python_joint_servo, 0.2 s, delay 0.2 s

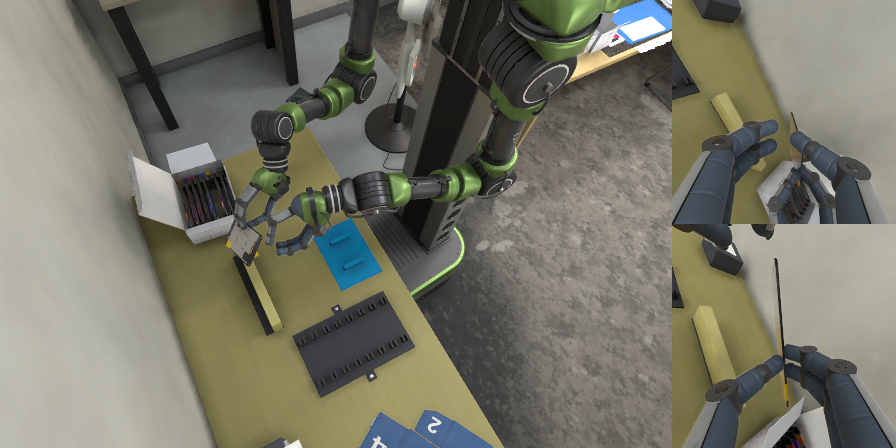R joints -20 2 115 23 -84 23, 587 18 1032, 85 37 -37, 50 -41 76, 0, tips 0 -8 144, 12 7 146, -12 6 147. L joints -11 -15 130 24 -27 133, 557 128 1084, 82 -2 -58, 47 -55 69, 13, tips 0 15 145, 12 -15 147, -12 -14 146. Torso joints 682. Base. Camera 673 537 1963, -25 -38 -89, -84 55 0
right.servo_j([-0.350, 0.029, 2.001, 0.409, -1.466, 0.396])
right.gripper.move(0.000)
right.move_thumb(0.000, -0.008, 0.144)
right.move_index(0.012, 0.007, 0.146)
right.move_middle(-0.012, 0.006, 0.147)
left.servo_j([-0.191, -0.262, 2.276, 0.415, -0.476, 2.319])
left.gripper.move(0.013)
left.move_thumb(0.000, 0.015, 0.145)
left.move_index(0.012, -0.015, 0.147)
left.move_middle(-0.012, -0.014, 0.146)
torso.move(0.682)
base.move(0.000, 0.000, 0.000)

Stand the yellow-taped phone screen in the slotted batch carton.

right.servo_j([-0.152, -0.029, 2.065, 0.506, -1.566, 0.139])
right.move_thumb(0.000, 0.006, 0.137)
right.move_index(0.012, -0.004, 0.141)
right.move_middle(-0.012, -0.007, 0.141)
left.servo_j([-0.201, -0.284, 2.269, 0.506, -0.580, 1.907])
left.move_thumb(0.000, 0.016, 0.144)
left.move_index(0.012, -0.014, 0.147)
